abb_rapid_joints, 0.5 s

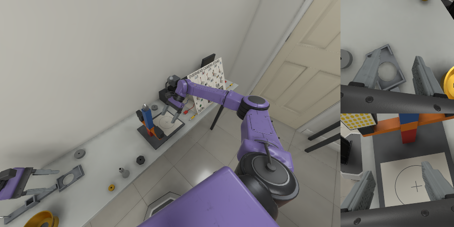R joints 77 59 94 84 96 93 -115, 517 -239 115, -17 61 -78, 96 27 0, 78. L joints 138 70 18 96 -14 -78 83, 447 354 112, -7 -60 -80, -93 33 -16, 53. Torso joints 737. Base. Camera 119 -37 660, 58 -31 -75, -48 -88 0
T_ROB_R: MoveAbsJ [77.4,59.1,93.6,84.2,95.8,93.1,-115.4], vmax, fine, tool0;
T_ROB_R: g_MoveTo 77.7;
T_ROB_L: MoveAbsJ [138.0,70.4,17.7,95.7,-13.5,-77.8,83.4], vmax, fine, tool0;
T_ROB_L: g_MoveTo 53.4;
Set_torso [736.5];
Set_base [0.0,0.0,0.0];

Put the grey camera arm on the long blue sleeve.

T_ROB_L: MoveAbsJ [135.8,76.1,14.1,82.1,-3.7,-81.4,89.1], vmax, fine, tool0;
